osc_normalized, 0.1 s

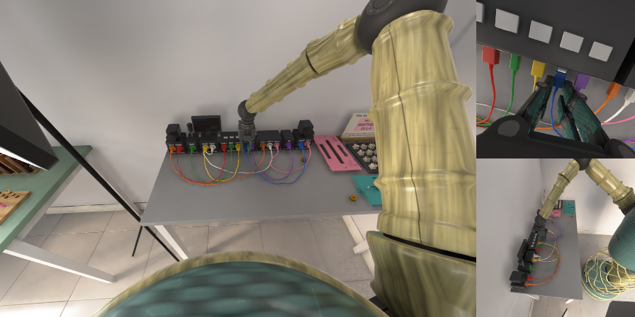R 785 -77 64, 3 0 -100, 0 -100 0, 19. Base. Camera 132 -4 645, 71 -3 -71, -5 -100 0

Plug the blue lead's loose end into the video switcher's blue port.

[0.013, 0.001, 0.000, 0.000, 0.000, 0.000, 1.00, 0.000, 0.000, 0.000]
